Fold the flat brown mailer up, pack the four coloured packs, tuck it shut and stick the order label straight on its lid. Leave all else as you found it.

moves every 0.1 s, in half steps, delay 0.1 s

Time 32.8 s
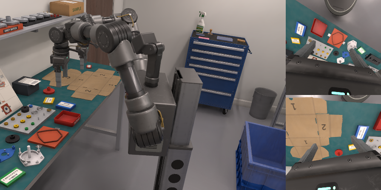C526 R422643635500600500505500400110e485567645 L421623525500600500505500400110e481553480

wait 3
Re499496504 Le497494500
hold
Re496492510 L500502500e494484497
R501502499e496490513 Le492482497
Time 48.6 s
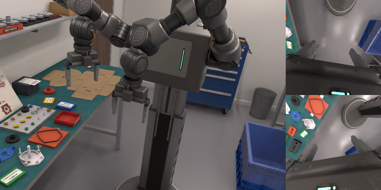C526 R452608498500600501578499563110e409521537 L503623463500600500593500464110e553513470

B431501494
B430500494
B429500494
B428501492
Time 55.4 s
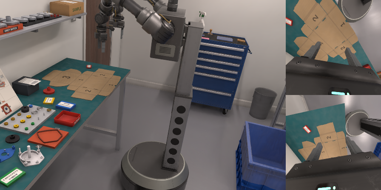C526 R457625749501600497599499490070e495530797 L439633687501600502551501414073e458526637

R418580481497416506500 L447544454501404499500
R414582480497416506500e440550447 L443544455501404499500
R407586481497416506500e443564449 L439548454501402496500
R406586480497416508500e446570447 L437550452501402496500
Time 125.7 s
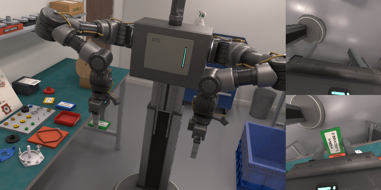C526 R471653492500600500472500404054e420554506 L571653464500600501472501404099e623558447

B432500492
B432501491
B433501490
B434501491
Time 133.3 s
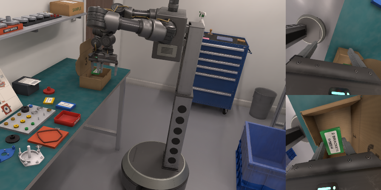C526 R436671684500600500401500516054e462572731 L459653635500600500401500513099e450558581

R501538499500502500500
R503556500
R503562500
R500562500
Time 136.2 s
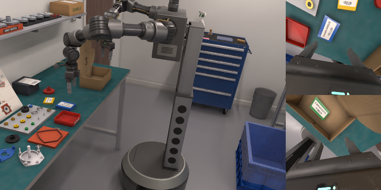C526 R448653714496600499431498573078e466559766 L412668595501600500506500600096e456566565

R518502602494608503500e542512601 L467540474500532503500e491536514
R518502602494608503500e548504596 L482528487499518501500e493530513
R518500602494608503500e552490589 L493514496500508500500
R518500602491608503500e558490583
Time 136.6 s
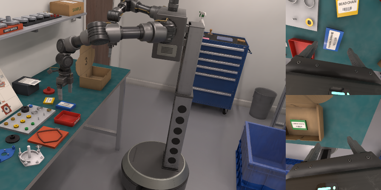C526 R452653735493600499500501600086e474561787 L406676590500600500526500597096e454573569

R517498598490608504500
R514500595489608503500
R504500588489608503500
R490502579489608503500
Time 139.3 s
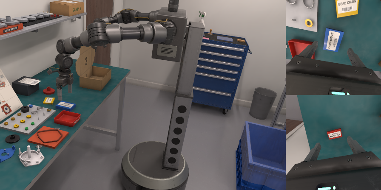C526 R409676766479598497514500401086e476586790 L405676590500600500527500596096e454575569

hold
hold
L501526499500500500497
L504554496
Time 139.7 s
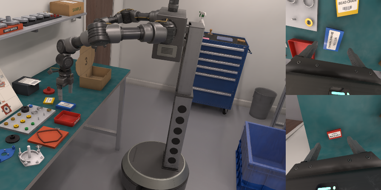C526 R409676766479598497514500401086e476586790 L406676589500600500527500596096e454574568

L506570494
L503566494499498501497
L503556497
L501540499
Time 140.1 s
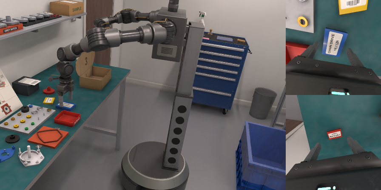C526 R409676766479598497514500401086e476586790 L407688589500600500526500596090e454583570

L500520500
hold
hold
L501500501500500500497
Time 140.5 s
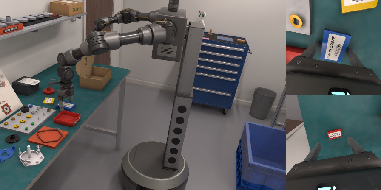C526 R409676766479598497514500401086e476586790 L407693588500600500526500597090e454587572

hold
hold
hold
L501498499500500500497
hold
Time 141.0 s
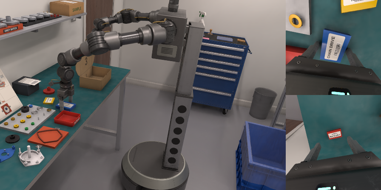C526 R409676766479598497514500401086e476586790 L407693589500600500526500597087e454587572

L499500499500500500497
L500500500
L500500500500500500497
hold
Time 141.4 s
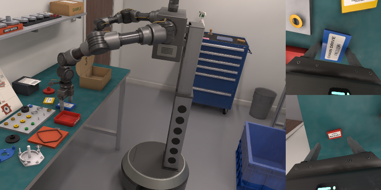C526 R409676766479598497514500401086e476586790 L407693588500600500526500597081e454587572

L500500500500500500497
hold
L500500500500500500497
hold
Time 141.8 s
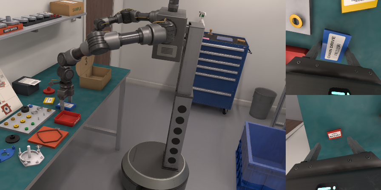C526 R409676766479598497514500401086e476586790 L407693588500600500526500597075e454587572

L501498501500500500497
hold
L500500500500500500497
hold
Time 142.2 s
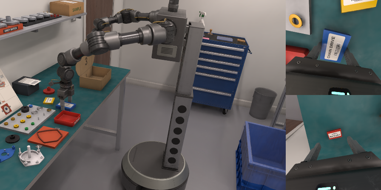C526 R409676766479598497514500401086e476586790 L407693589500600500526500597070e454586572

hold
hold
L500484500
L501464501
L507436504501504501500
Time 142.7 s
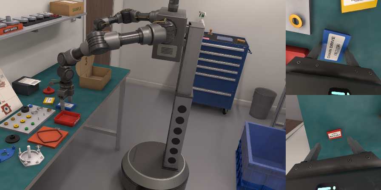C526 R409676766479598497514500401086e476586790 L407693588500600500526500597069e454586572

L517416512500508500500e508434473
L532406525500518500500
L550408538500530500500
L568428559500542500500
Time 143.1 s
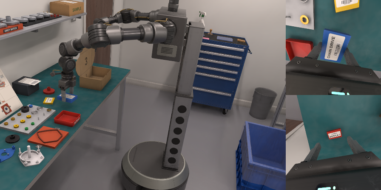C526 R409676766479598497514500401086e476586790 L410677591499600500532500595069e455574566

L579450576500554497500
L580472598500562497500
L573486613500566500500
L558494627500568500500e463486577
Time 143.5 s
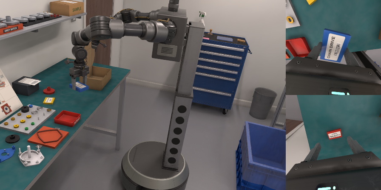C526 R409676766479598497514500401086e476586790 L425666605500600500563500578069e457565564

L543498634500568497500e457488597
L531498639500568497500e457494617
L526500642501566499500e464498624
L520502642500564500500
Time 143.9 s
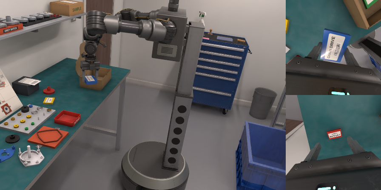C526 R409676766479598497514500401086e476586790 L434665632500600500592500540069e449563583

L516502640500560500500
L510504640500552500500
L503512633501542499500
L494516617503528500500
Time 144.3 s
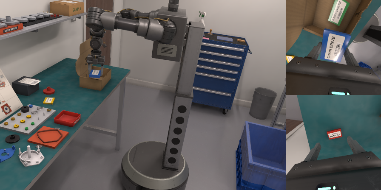C526 R409676766479598497514500401086e476586790 L438666661500600499600500498069e444564610

L488520597501518501500
L487516568
L491514539
L495506518
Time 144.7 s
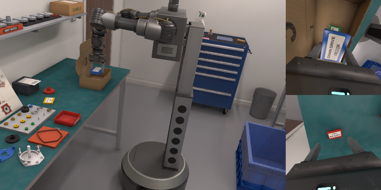C526 R409676766479598497514500401086e476586790 L436669682500600499599500483069e446568630

L497502506
hold
hold
hold
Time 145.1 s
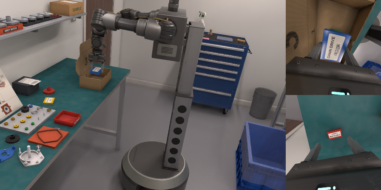C526 R409676766479598497514500401086e476586790 L435670684500600500599500483069e447569633

L500530497
L501562496500502500500
L502580493
L499574496
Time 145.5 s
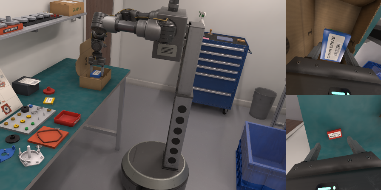C526 R409676766479598497514500401086e476586790 L435678684500600500598500483069e447574634

L500558497
L501538499500500500511
L501516499
L501506499
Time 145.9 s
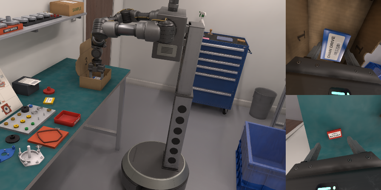C526 R409676766479598497514500401086e476586790 L435689683500600500598500482078e448583635

hold
hold
hold
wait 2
L500482500
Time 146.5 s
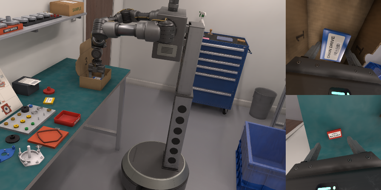C526 R409676766479598497514500401086e476586790 L435690683500600500598500482080e448583635

L500464497
L503440489501494501500
L506424475501488501500e487438460
Re500496500 L508414451501476504500e487430438
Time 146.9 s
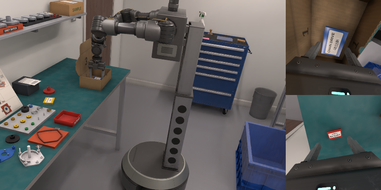C526 R409676766479598497514500401086e476586790 L436681682499600500599501485080e447578633

L509420425501462507516e489434416
L505440398501448510500e492454394
L497462378503440511500
L487484365504434513500
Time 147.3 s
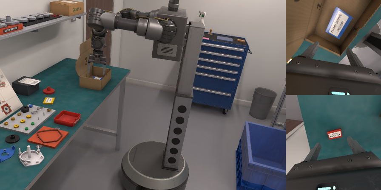C526 R409676766479598497514500401086e476585790 L437667665493600500599507514095e444565616

L473492359505430514500
L462500362507430513500
L446500369508430514500e529504380
L429502383511430514500e530508402
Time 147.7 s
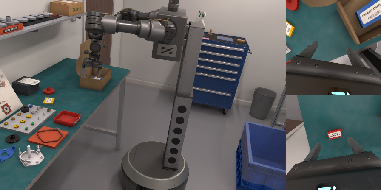C526 R409676766479598497514500401086e476585790 L430665637483599499579514559096e447565589

L410504398514430517500e530510419
L393506412515430516500
L380506424517432517500
L377512438517436517500
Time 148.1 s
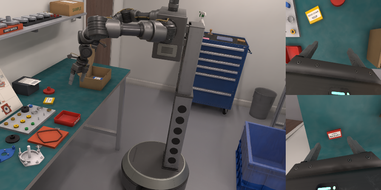C526 R409676766479598497514500401086e476585790 L411666617473596498539512591096e453567572

L381522448517440514500
L396530458515450513500
L417532469511462512500
L445530481508474509500
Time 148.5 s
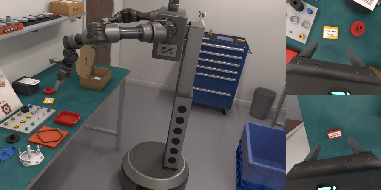C526 R409676766479598497514500401086e476585790 L388671606466594497499504600096e453575572

L468522492506486506500
L486512500
L494504503500498503500
hold
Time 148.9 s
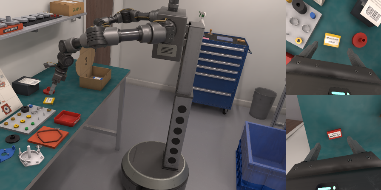C526 R409676766479598497514500401086e476585790 L382675603463593496490500599096e452580575

L501500501
L501500501500502500500
hold
hold
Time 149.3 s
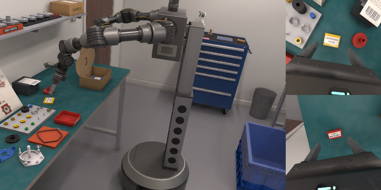C526 R409676766479598497514500401086e476585790 L382675604462593496490500599096e452580575

L493526496500500500497
L485554493
L480572491
L479568490500500500497
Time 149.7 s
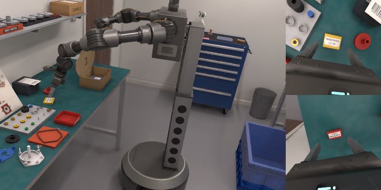C526 R409676766479598497514500401086e476585790 L380682603463593496490500599093e451584577

L483556494
L487536498
L493516498
L497506500
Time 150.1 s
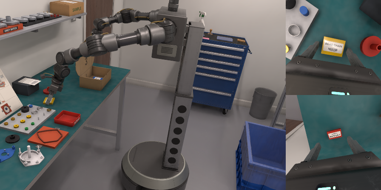C526 R409676766479598497514500401086e476585790 L377692602463593496490500599090e450593583

hold
L500500500500500500497
hold
hold
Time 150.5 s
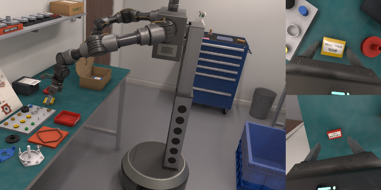C526 R409676766479598497514500401086e476585790 L377692602463593496490500599086e450594584

L503498500500500500497
hold
L500500500500500500497
hold
